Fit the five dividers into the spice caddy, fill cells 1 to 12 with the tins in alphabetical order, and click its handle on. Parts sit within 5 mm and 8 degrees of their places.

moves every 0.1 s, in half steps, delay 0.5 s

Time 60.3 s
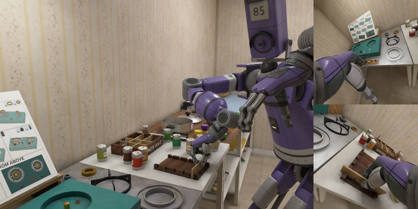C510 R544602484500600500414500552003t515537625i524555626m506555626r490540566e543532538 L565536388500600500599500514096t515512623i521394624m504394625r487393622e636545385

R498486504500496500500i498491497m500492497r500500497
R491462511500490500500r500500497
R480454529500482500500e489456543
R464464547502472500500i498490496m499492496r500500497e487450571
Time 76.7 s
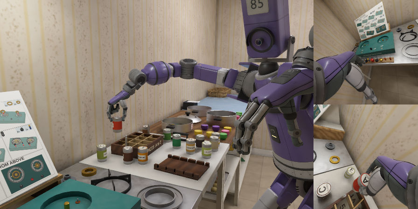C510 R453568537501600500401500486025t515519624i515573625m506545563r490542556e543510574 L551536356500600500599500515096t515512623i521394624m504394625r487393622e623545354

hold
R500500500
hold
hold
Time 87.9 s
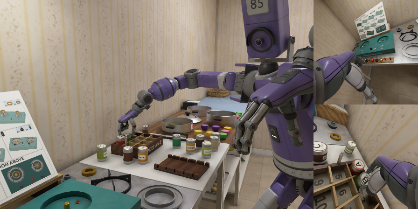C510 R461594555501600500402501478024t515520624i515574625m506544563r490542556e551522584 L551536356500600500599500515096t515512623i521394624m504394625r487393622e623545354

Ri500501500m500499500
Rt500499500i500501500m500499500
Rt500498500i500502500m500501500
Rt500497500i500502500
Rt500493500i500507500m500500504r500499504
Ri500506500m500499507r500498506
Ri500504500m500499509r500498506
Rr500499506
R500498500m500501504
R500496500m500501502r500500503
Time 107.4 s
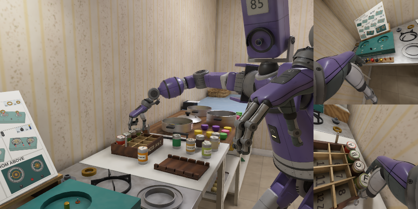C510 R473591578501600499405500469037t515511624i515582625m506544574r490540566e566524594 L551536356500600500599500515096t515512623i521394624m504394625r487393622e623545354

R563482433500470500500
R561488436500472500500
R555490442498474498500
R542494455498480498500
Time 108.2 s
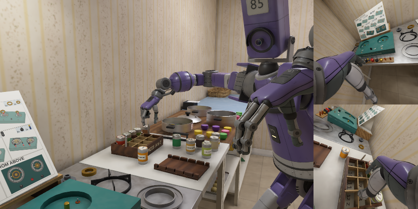C510 R494577556499600500423500436037t515511624i515582625m506544574r490540566e580524600 L552536356500600500599500515096t515512623i521394624m504394625r487393622e623545354

hold
B500500499
B501503493
B503509482
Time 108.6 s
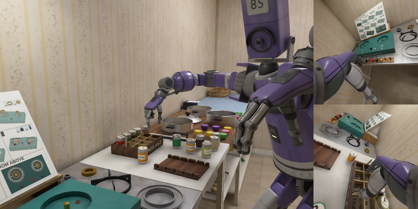C510 R497577553500600500426500432037t515511624i515582625m506544574r490540566e580524600 L551536356500600500599500515096t515512623i521394624m504394625r487393622e623545354

B506516468
B508522456
B510527446
B512530439
B513532433
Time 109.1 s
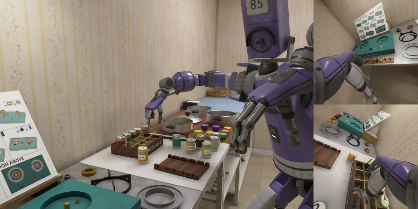C510 R498577555500600500425500434037t515511624i515582625m506544574r490540566e583524599 L548536357500600500599500513096t515512623i521394624m504394625r487393622e619545353

B513533430
B513533431
B513532434
B511529442
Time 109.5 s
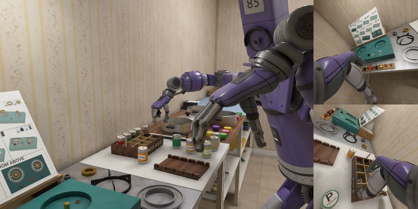C510 R509577562500600500415500447037t515511624i515582625m506544574r490540566e599524593 L527536359500600500600500497096t515512623i521394624m504394625r487393622e597545344

B510525449
B508519459
B505513471
B502508484
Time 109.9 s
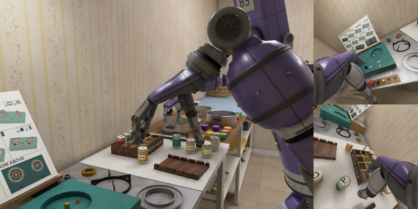C510 R524577569500600500406500465037t515511624i515582625m506544574r490540566e620524581 L500536366500600500597500477096t515512623i521394624m504394625r487393622e565544338

hold
hold
hold
hold
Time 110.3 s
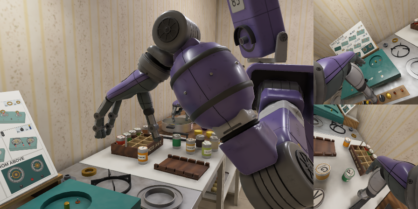C510 R534577572500600500402500478037t515511624i515582625m506544574r490540566e631524572 L484537374500600500593500464096t515512623i521394624m504394625r487393622e545545337

hold
hold
hold
hold
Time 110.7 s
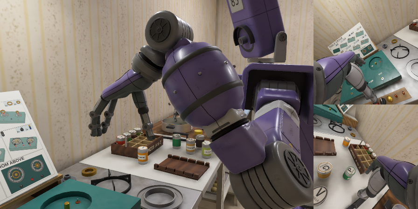C510 R535577573500600500402500479037t515511624i515582625m506544574r490540566e631524571 L483536375500600500593500463096t515512623i521394624m504394625r487393622e544545337

R509506463500486500500
R516514423500474500500
R519520403500468500500
R522522401500466500500
R521526403500466500500
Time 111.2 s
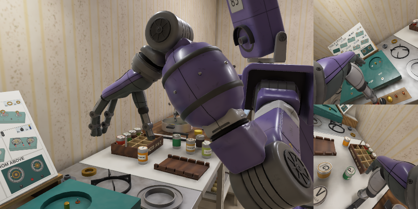C510 R535577573500600500402500479037t515511624i515582625m506544574r490540566e631524571 L483536375500600500593500463096t515512623i521394624m504394625r487393622e544545337

R519532409498468500500
R513538433498474500500
R509540459498482500500
R506528480500490500500
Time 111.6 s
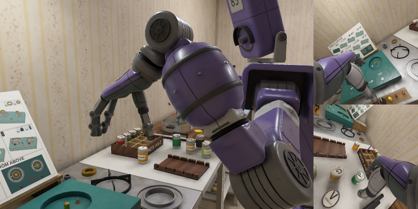C510 R539580556500600500408500460037t515511624i515582625m506544574r490540566e633525570 L483536375500600500593500463096t515512623i521394624m504394625r487393622e544545337

hold
R500500500
hold
hold
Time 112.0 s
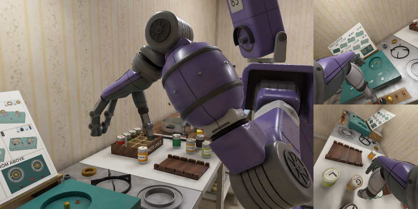C510 R542588539500600500419500442037t515511624i515582625m506544574r490540566e631526571 L483536375500600500593500463096t515512623i521394624m504394625r487393622e544545337

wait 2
R498516502
R498530504
R498532502
R500526500
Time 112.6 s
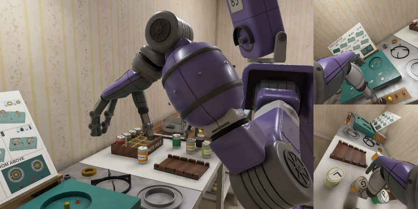C510 R543590538500600500420500439037t515511624i515582625m506544574r490540566e630526571 L483536375500600500593500463096t515512623i521394624m504394625r487393622e544545337

R500514500
hold
hold
Rt500503500i500497500
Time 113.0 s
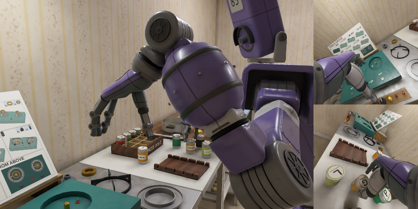C510 R542595538500600500420500439037t515511624i515582625m506544574r490540566e629526571 L483536375500600500593500463096t515512623i521394624m504394625r487393622e544545337

Rt500509500i500495500
Rt500510500i500495500
Rt500504500i500495500
Rt500503500i500495500
Rt500501500i500498500
Rt500508499i501493499m500500499r500500498
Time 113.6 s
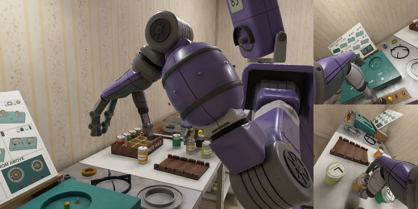C510 R542597538500600500420500439035t515512624i515581625m506544574r490540566e628527571 L483536375500600500593500463096t515512623i521394624m504394625r487393622e544545337

Rt501515497i502487498m500500497r500500497
R498498500t501517496i502485497
R482478501500502500500t501518496i502483497m500500497r500500497
R462458499m500500497r500500497
R436452497500504500500m500500497e443480510
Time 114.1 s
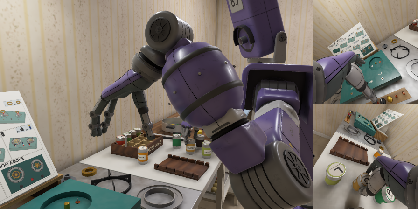C510 R542597538500600500420500439026t515519624i515576625m506544574r490540566e628527571 L483536375500600500593500463096t515512623i521394624m504394625r487393622e544545337

R414456497500506500500i501482497m500500497r500500497
R402462496500506500500
R400466496500508500500m500500497r500501497
R402468496500508500500
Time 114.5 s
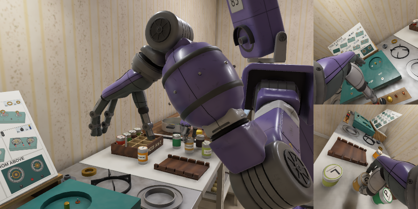C510 R538592538500600500420500440024t515521624i515575625m506544570r490540562e625526572 L483536375500600500593500463096t515512623i521394624m504394625r487393622e544545337

R402468496500506502500m500500497r500501498
R400470496500506502500e409482479
R400472496500506500500
R398472496502508502500m500501499r500501499
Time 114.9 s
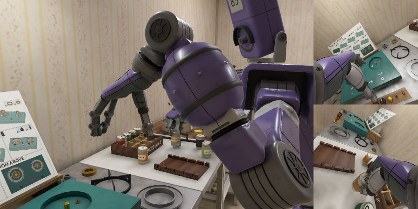C510 R518583538500600500417500444024t515521624i514575625m507544566r490541558e606522573 L483536375500600500593500463096t515512623i521394624m504394625r487393622e544545337

R398476496502508502500
R402482498500506502500
R406486499500506500500e418500448
R426500498502506500500e435502453
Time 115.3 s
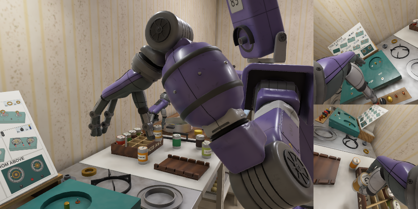C510 R496577537501600500414500448024t515521624i514575625m507544564r490542556e586518568 L483536375500600500593500463096t515512623i521394624m504394625r487393622e544545337

R448512498502504502500e453508464
R474512500e479510482
hold
hold
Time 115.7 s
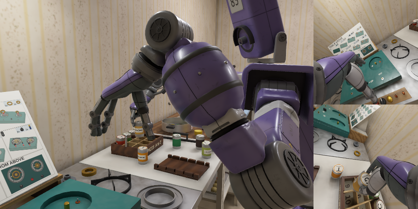C510 R474572536501600499412500453024t515521624i514575625m507545563r490542556e567518558 L483536375500600500593500463096t515512623i521394624m504394625r487393622e544545337

hold
hold
R500500502
hold
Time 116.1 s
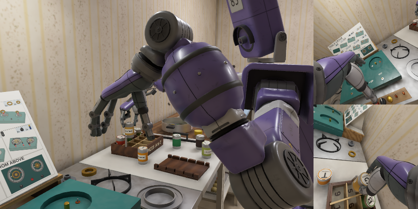C510 R467574536500600500411500454025t515521624i514575625m507545563r490543556e560520553 L483536375500600500593500463096t515512623i521394624m504394625r487393622e544545337

hold
hold
R502520502
R504538504498500502500
R504540504
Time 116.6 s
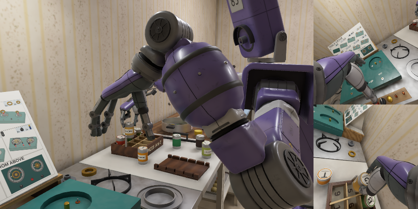C510 R467574536500600500411500454025t515521624i514575625m507545563r490543556e561520553 L483536375500600500593500463096t515512623i521394624m504394625r487393622e544545337

R500534500
R500530500
R500528500
R500532500
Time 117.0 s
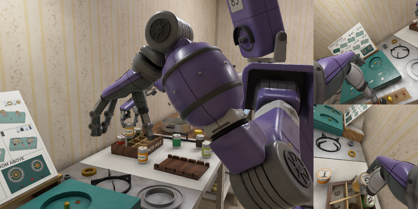C510 R467577536500600500411500454025t515521624i514575625m507545563r490543556e561522554 L483536375500600500593500463096t515512623i521394624m504394625r487393622e544545337

R500538498
R500538500e496514496
R500534500
R500518500
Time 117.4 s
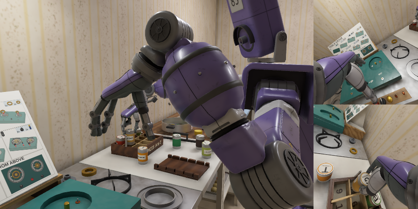C510 R467584537499600499411499454025t515521624i514575625m507545563r490543556e561526554 L483536375500600500593500463096t515512623i521394624m504394625r487393622e544545337

hold
hold
Rt500512498i502487498
Rt500504499i501495499
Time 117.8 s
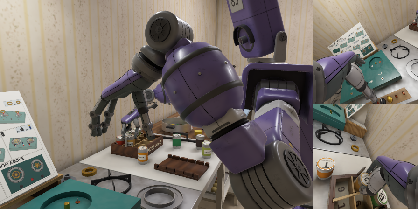C510 R467592536499600499411499454025t515521624i514575625m507545563r490543556e560530553 L483536375500600500593500463096t515512623i521394624m504394625r487393622e544545337

Rt500499500i500501500
Rt500499500i500501500
Rt500499500i500502500
Rt500498500i500502500
Rt500494500i500505500m500500502r500499502
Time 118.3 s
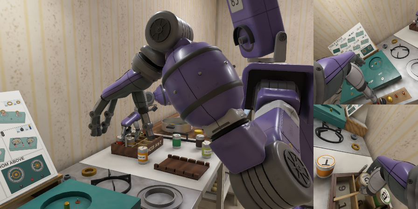C510 R467594536499600499411498454026t515520624i515576625m507545563r490543556e560530553 L483536375500600500593500463096t515512623i521394624m504394625r487393622e544545337

Rt500493500i500505500m500499505r500499505
Rm500498507r500498507
Rm500499507r500498506
Rm500500506r500499505
R500498500
R500492500
R502470504500498500500m500500501r500500501
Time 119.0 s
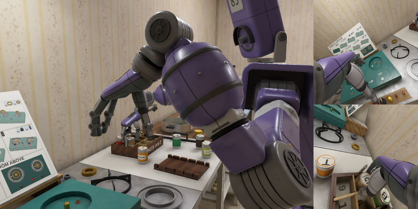C510 R467594536499600499411499454035t515513624i514582625m507544566r490541559e560530553 L483536375500600500593500463096t515512623i521394624m504394625r487393622e544545337

R510452507500496500500
R541458511500490500500
R577474516500484500500
R598486509500482500500e584482557
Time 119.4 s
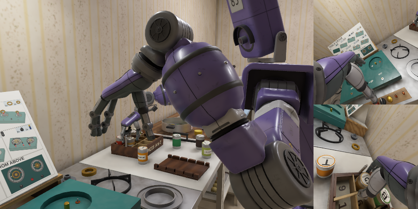C510 R467593536499600499411499454037t515511624i514583625m506544573r490540565e560530553 L483536375500600500593500463096t515512623i521394624m504394625r487393622e544545337

R600494498500482500500e579482546
R603498490500480498500
R601498486498480498500
R602504484498482498500
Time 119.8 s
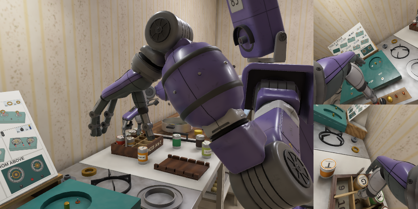C510 R474585538499600499414499449037t515511624i514583625m506543574r490540566e569526560 L483537375500600500593500463096t515512623i521394624m504394625r487393622e544545337

R602502484500482498500
R602502482500480498500
R602504480500480498500e577498512
R600506480498482498500e580496508
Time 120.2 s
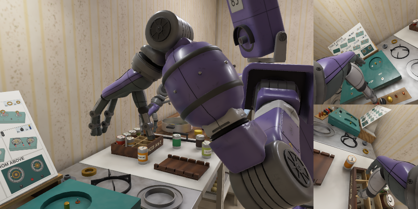C510 R495584538498600500422499438037t515511624i514583625m506543574r490540566e587524569 L483536375500600500593500463096t515512623i521394624m504394625r487393622e544545337

R600504480498482498500
R600504478500480498500
R600508478500480498500
R598510477500482498500
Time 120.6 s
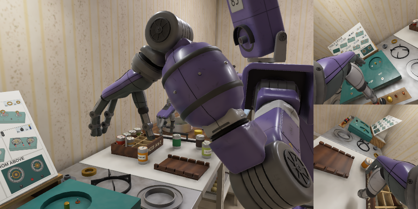C510 R518584534499600500431499427037t515511624i514583625m506543574r490540566e605524573 L483536375500600500593500463096t515512623i521394624m504394625r487393622e544545337

R594512479500482498500
R573518484498486498500
R553524486498490498500
R527518492
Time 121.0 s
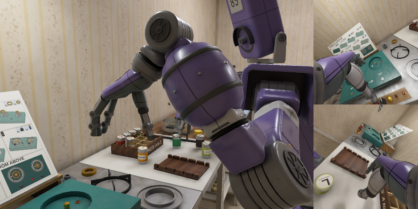C510 R539585529499600500442500418037t515511624i514583625m506543574r490540566e623525572 L483536375500600500593500463096t515512623i521394624m504394625r487393622e544545337

R508506499
hold
hold
hold
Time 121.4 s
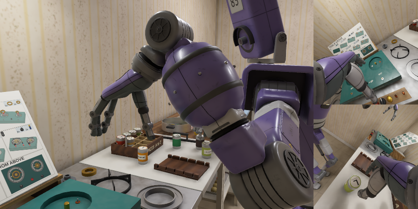C510 R558588525499600500452500412037t515511624i514583625m506543574r490540566e636526569 L483536375500600500593500463096t515512623i521394624m504394625r487393622e544545337

hold
hold
R498516500
R498530500
R500532500500498500500
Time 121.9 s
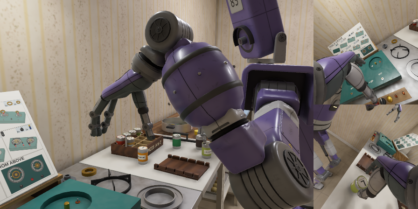C510 R560590524500600500453500412037t515511624i514583625m506543574r490540566e637526569 L483536375500600500593500463096t515512623i521394624m504394625r487393622e544545337

R500526500
R500514500
hold
hold
Rt500503500i501497500
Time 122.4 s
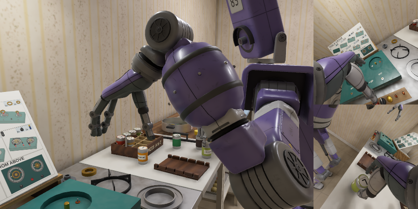C510 R560595524500600500454500411037t515511624i514583625m506543574r490540566e635527570 L483536375500600500593500463096t515512623i521394624m504394625r487393622e544545337

Rt500509500i501492500
Rt500502500i500498500
Rt500508499i500493499m500500499r500500499
Rt500502500i500496500m500500501r500500501
Rt500503500i500495500
hold
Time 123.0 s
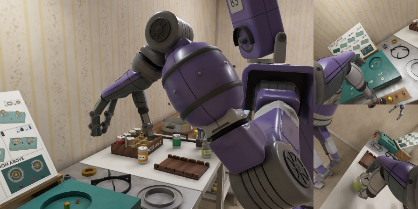C510 R560597524500600500454500411035t515512624i515581625m506543574r490540566e634527570 L483536375500600500593500463096t515512623i521394624m504394625r487393622e544545337

Rt501509499i501491499m500500497r500501498
Rt501516497i502485497r500500497
Rt501517497i502484497m500500497r500500497
R498498500500502500500t501518497i502483496m500500497r500500497
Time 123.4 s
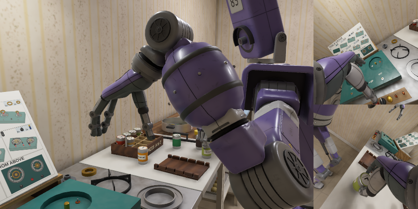C510 R560597524500600500454500411027t515518624i515576625m506543574r490540566e634527570 L483536375500600500593500463096t515512623i521394624m504394625r487393622e544545337

R479482506500508500500m500500497r500500497
R457464513500514500500m500500497r500500497
R432462521500520500500m500500497r500500497
R414468527500524500500e441490514
R403472531500528500500m500500497r500501497e431490511
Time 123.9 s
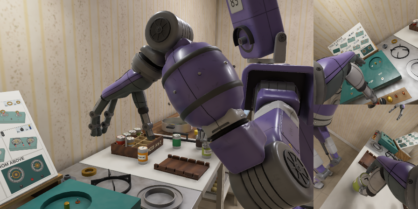C510 R560597524500600500454500411025t515519624i515574625m507543571r490540563e634527570 L483536375500600500593500463096t515512623i521394624m504394625r487393622e544545337

R401474531500530500500e433486509
R401476531500530500500m500500497r500501498
R399474530502528502500
R400476528502528502500m500501498r500501499
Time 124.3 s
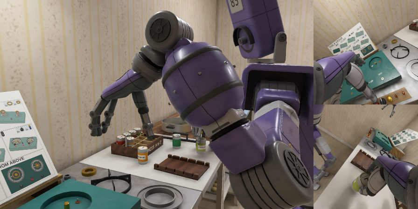C510 R548590528500600500443500418024t515519624i515574625m507544567r490540560e626526572 L483536375500600500593500463096t515512623i521394624m504394625r487393622e544545337

R400476528502528502500
R400476528500530502500e423484488
R400474528500530500500
R402474527502528500500
